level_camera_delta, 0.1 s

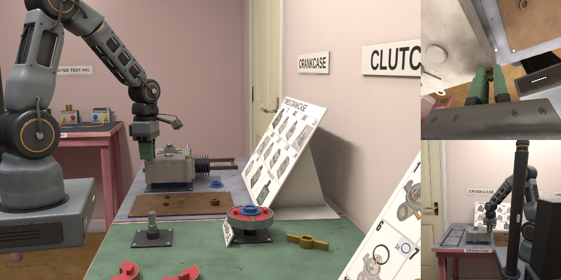R -191 247 1161, 0 100 0, -15 0 -99, 12. Base. Camera 354, 0 17 98, 100 2 0

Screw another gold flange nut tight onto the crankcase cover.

R500500500500553500495 B500500500
